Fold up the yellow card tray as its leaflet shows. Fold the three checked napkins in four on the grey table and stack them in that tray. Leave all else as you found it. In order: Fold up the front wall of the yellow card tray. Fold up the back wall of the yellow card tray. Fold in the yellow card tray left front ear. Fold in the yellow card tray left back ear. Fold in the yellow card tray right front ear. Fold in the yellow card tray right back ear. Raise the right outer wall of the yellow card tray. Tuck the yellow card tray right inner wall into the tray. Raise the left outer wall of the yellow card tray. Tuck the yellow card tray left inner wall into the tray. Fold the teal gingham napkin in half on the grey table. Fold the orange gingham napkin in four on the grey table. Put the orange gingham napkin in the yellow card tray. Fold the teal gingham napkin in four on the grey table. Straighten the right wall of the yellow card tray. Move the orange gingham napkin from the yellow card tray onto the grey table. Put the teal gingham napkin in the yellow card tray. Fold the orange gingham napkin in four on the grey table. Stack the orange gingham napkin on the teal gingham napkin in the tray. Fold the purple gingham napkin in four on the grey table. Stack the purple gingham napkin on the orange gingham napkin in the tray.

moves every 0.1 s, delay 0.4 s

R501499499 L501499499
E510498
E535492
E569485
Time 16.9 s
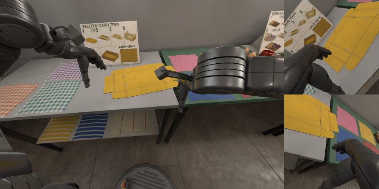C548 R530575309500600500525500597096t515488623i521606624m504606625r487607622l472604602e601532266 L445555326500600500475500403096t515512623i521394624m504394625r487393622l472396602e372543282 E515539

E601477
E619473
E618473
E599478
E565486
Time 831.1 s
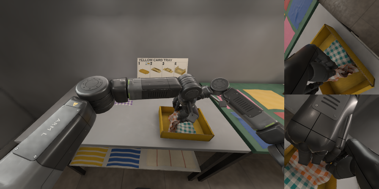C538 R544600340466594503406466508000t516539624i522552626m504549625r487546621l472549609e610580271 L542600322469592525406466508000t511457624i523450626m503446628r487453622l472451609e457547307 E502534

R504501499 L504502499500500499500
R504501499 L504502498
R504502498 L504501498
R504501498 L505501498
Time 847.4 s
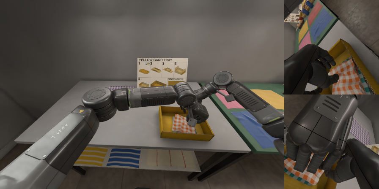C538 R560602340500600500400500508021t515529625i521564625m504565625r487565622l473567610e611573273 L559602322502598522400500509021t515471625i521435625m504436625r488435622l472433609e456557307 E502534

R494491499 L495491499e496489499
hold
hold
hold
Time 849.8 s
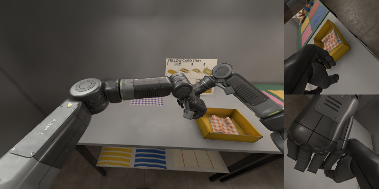C538 R555593340501600500400501508021t515529625i521564625m504565625r487565622l473567610e611570276 L554593323502598522400501509021t515471625i521435625m504436625r488435622l472433609e453549308 E502534

hold
hold
hold
hold
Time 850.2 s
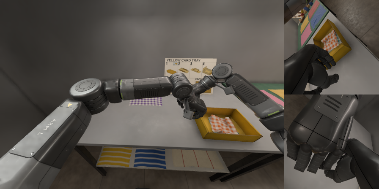C538 R554594340500600500400500508021t515529625i521564625m504565625r487565622l473567610e609570276 L553594323502598522400500509021t515471625i521435625m504436625r488435622l472433609e450549308 E502534

hold
R497499502500502500500t500497500i500503500m500503500r500503500l500503500 L491499500499498500500t500503500i500497500m500496500r500497500l500497500
R495499505500505500500t500491500i500509500m500508500r500508500l500509500 L483499502498496499500t500509500i500491500m500491500r500491500l500491500
R494500508500508500500t500487500i500513500m500513500r500511500l500512500 L474499504496493499500t500513500i500487500m500487500r500489500l500487500
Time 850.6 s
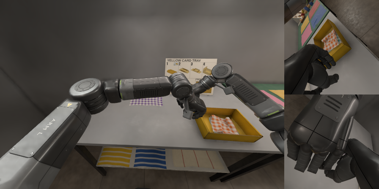C538 R554593340500600500400500508021t515529625i521564625m504565625r487565622l473567610e609570276 L553593323502598522400500509021t515471625i521435625m504436625r488435622l472433609e451549308 E502534

R493501511500510500500t500489500m500510500r500510500l500510499 L467499505495491499500r500490500l500491500
R493502512500512500500 L462500506494489500500l500495500
R492502512501513500500r500503500 L460500507494488500500e465500500
R491502512501513500500l500501500 L459500507493488499500e462499498
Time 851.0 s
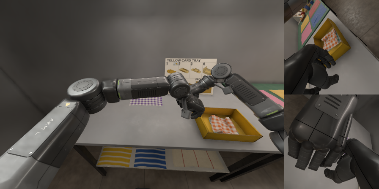C538 R554594341500600500401500511027t515526625i521568625m504568625r487568622l473570610e609570277 L550594323502598521400500506028t515474625i521432625m504432625r488431622l472429609e448549309 E502534

R490503511500513500500 L458500507493488499500
R489503510500513500500 L458500507493488499500
R489503509500514500500 L459501507493488500500
R490503509501513500500 L461501510495488500500
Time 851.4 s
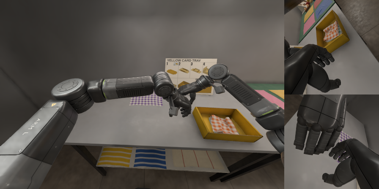C538 R552594345500600500403500524047t515516625i521578625m504578625r487578622l473580609e608570278 L538594325500599514400501494047t514484625i521422625m504422625r487422622l472420609e435550309 E502534

R490503509501513500500 L464502513496486500500
R490503509500513500500 L468503517498485500500e475498492
R489503509500513500500 L471505519499484500500
R489503509500513500500 L473505522500484500500
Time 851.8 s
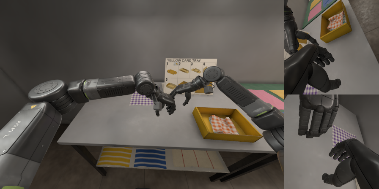C538 R548596351500600500410500544048t515515625i521578625m504578625r487579622l473581609e607571279 L520594329500600504403501475048t514485625i521422625m504422625r487422622l472419609e420551307 E502534

R489504509501513500500 L474506522500483500500
R490503509501513500500 L474505522500483500500
R490503509500513500500 L474504522500483500500
R490503509500514500500 L474505522500484500500
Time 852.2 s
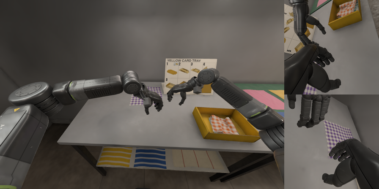C538 R544598355500600500419500559048t515515625i521578625m504578625r487579622l473581609e605571281 L507596335500600500410500456048t514485625i521422625m504422625r487422622l472419609e410551305 E502534

R489503509500513499500 L474505522500484500500
R489504508500513499500 L474505522501483500500
R490503509500513500500 L474505523501483500500e494498497
R490504509501513500500e491498508 L475505522500484501500
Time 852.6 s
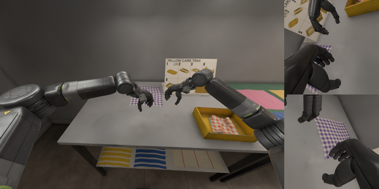C538 R540600359500600500432500573048t515515625i521578625m504578625r487579622l473581609e603572283 L497599344500600500423500436048t515485625i521422625m504422625r487422622l472419609e404552302 E502534

R490505511501513500500 L475504522500484500500
R489507513501513500500 L477506524500484500500
R488509515500513500500 L479510526500484500500
R487512518500513500500 L484513530500486501500
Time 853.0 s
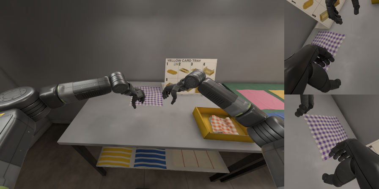C538 R537602362500600499444501583048t515515625i521578625m504578625r487579622l473581609e599572286 L488601353501600500437500422048t515485625i521422625m504422625r487422622l472419609e400552300 E502534

R487514521500513500500 L488515533501487500500
R487515521500513500500 L492516532501489500500
R488513519501512500500 L494515530501490500500
R490510515501509499500 L495512524500492500500
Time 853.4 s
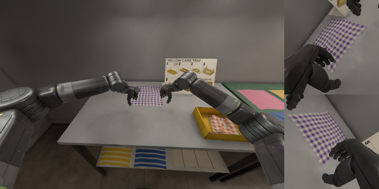C538 R532605369500600500462500593048t515515625i521578625m504578625r487579622l473581609e594572289 L478604364500600499459500409048t515485625i521422625m504422625r487422622l472419609e400553300 E502534

R493507511501506499500 L496508517501494500500e514503506
R496503506500504500500 L498503509
L500500502
hold
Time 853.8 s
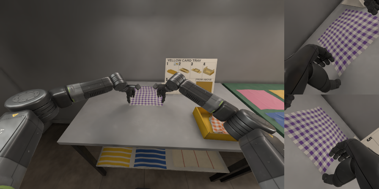C538 R527611377500600500480500598048t515515625i521578625m504578625r487579622l473581609e585574294 L474611377500600500474500403048t515485625i521422625m504422625r487422622l472419609e406557303 E502534

hold
hold
hold
hold
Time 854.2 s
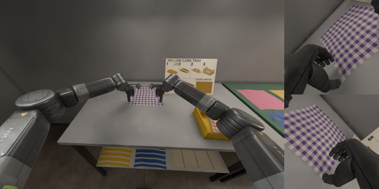C538 R525613380500600500486500599048t515515625i521578625m504578625r487579622l473581609e580574296 L473613382501600500479500402048t515485625i521422625m504422625r487422622l472419609e409558304 E502534

R501499499
hold
hold
R500499499
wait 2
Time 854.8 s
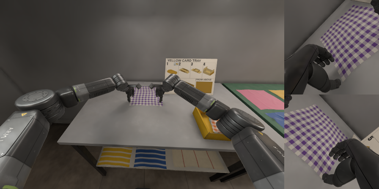C538 R525613380500600500486500599048t515515625i521578625m504578625r487579622l473581609e580575296 L473614382500600500479500402048t515485625i521422625m504422625r487422622l472419609e409558304 E502534

R501501500 L501501501
R502503501 L502503502
R503505503 L503505504
R503506504 L504506505
R504508505 L505508506
R504509505 L505509506
R504510504 L504509506
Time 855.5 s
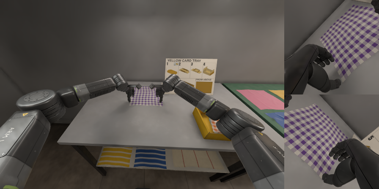C538 R526614381500600500486500599048t515515625i521578625m504578625r487579622l473581609e580575296 L473614382500600500479500402048t515485625i521422625m504422625r487422622l472419609e410558304 E502534

R503510503 L504509505
R502510501 L502510503
R501509500 L502510501
R500508499 L501508499
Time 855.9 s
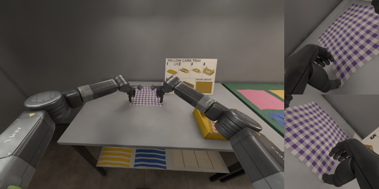C538 R527618383500600500486500599048t515515625i521578625m504578625r487579622l473581609e579576296 L475618385500600500479500402048t515485625i521422625m504422625r487422622l472419609e413560305 E502534

R500506499 L500506499
hold
hold
hold
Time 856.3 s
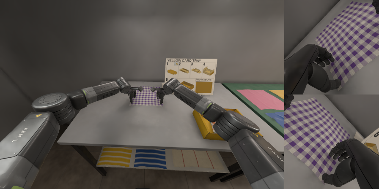C538 R528622384500600500486500599048t515515625i521578625m504578625r487579622l473581609e578578296 L476622387500600500479500402048t515485625i521422625m504422625r487422622l472419609e416563306 E502534

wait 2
R500499499 L500500499
R500501499 L500501499
L500503499
R499501499 L500503499
R499500499 L500503499
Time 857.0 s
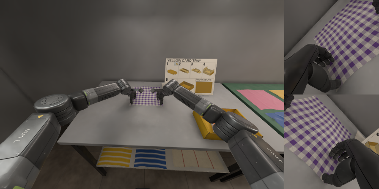C538 R528624384500600500486500599048t515515625i521578625m504578625r487579622l473581609e578579296 L476624387500600500479500402048t515485625i521422625m504422625r487422622l472419609e416564306 E502534

R500501499 L500502499
R500501499 L499502498
R500502499 L499503498t501500500
R500502499
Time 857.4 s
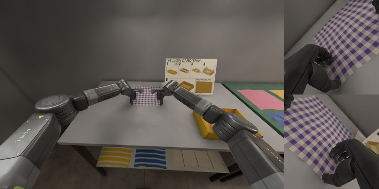C538 R528625384500600500486500599048t515515625i521578625m504578625r487579622l473581609e578579296 L476625387500600500479500402048t515485625i521422625m504422625r487422622l472419609e417565306 E502534

R500503499 Lt501500500
hold
L500503499
R500503499
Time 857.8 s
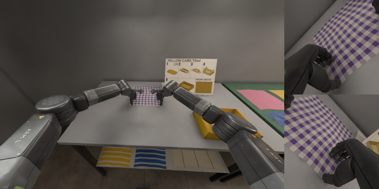C538 R528626384500600500486500599048t515515625i521578625m504578625r487579622l473581609e578580296 L476626387500600500479501402048t514485624i521422625m504422625r487422622l472419609e417565306 E502534

Lm500500501
Rm500501500 Lt501500500
Rt500504500i500497500m500498500r500497500l500497500 Lt501497500i500503500m500502500r500503500l500503500
Rt500506500i500495500m500496500r500495500l500494500 Lt500495500i500505500m500505500r500505500l500505500
R500502499r500495500 Lr500505500l500505500
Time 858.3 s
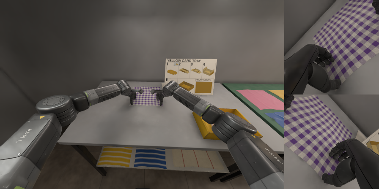C538 R528626385500600500486500599048t515515625i521578625m504578625r487579622l473581609e578580296 L476626388500600500479501402048t515485624i521422625m504422625r487422622l472419609e417565307 E502534

Ri500495500m500496500r500495500l500495500 Li500505500m500505500r500505500l500505500
Rt501505500i500495500m500496500r500495500l500495500 Lt501495500i500505500m500505500r500505500l500505500
Rt501505500i500495500m500496500r500495500l500495500 Li500505500m500505500r500505500l500505500
Rt500505500i500495500m500496500r500495500l500495500 Lt501495500i500505500m500505500r500505500l500505500
Rt500505500i500495500m500496500r500495500l500495500 Lt501495500i500505500m500505500r500505500l500505500
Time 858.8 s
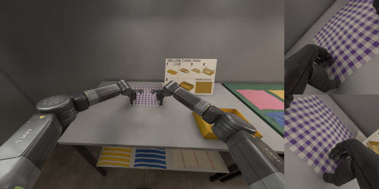C538 R528626385500600500486500599041t514518625i521574625m504574625r487574622l473575609e578580296 L476626388501600500479501402041t514483624i521426625m504427625r488426622l472424609e417565307 E502534

Rt500506500i500495500m500496501r500495500l500495500 L499502499t500495500i500505500m500505500r500505500l500505500
Rt500506500i500495500m500496501r500495500l500495500 Lt500495500i500505500m500505500r500505500l500505500
Rt500507500i500495500m500495500r500495500l500495500 L499503499t500495500i499505500m500505500r500505500l500505500
Rt500506500i500494500m500494500r500495500l500495500 Lt500494500i499505500m500505500r500505500l500505500
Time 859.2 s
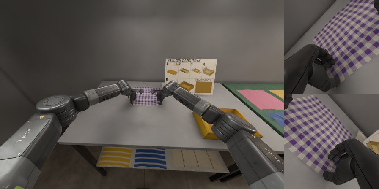C538 R528626385500600500486500599032t515522625i521568625m504569625r487568622l473569609e577580296 L476626388501600500479501402032t515480624i521432625m504433625r488433622l472431609e417565307 E502534

Rt500506500i500494500m500494500r500494500l500495500 Lt501494500i500506500m500505500r500505500l500505500
Rt500507500i500494500m500495500r500494500l500495500 Lt501494500i500506500m500505500r500505500l500505500
Rt500507500i500494500m500494500r500494500l500495500 Lt501494500i500506500m500505500r500505500l500505500
Rt501507500i500493500m500494500r500494500l500495500 Lt500494500i500506500m500505500r500505500l500505500
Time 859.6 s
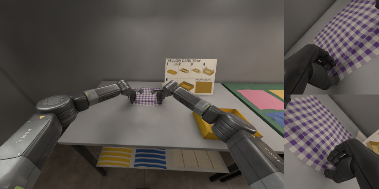C538 R528626385500600500486500599020t515528625i521563626m504564625r487561622l473563609e577580296 L476626388501600500479501402022t514475625i521438626m504439625r488439622l472437609e417565307 E502534

Rt501507499i500493499m500494499r500494500l500495500 Lt500494500i500507500m500505500r500506500l500505500
Rt501508499i499492498m500494499r500494500l500495500 Lt500493500i500507499m500506500r500506500l500505500
R501502499t500508499i499493498m500494500l500495500 L499503498t500497499i500507498m500506499r500506500l500505500
Rt500503499 Lt501487497i499506498m500504498l500504500
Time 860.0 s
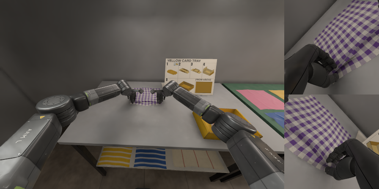C538 R528626385500600500486500599008t514534625i522557626m504558626r487555622l473557609e577580296 L476626388501600501479501402011t515470625i521443626m504444625r487444622l472442609e417565307 E502534

Rt501510497m500497498 Lt502472490i498512495m501508496
Rt503526490i499487495m501493496 Lt504459481i498518491m501512494
Rt505539481i498480491m501490494 Lt504459479i498520490m501513493
Rt506542477i497478489m501487493
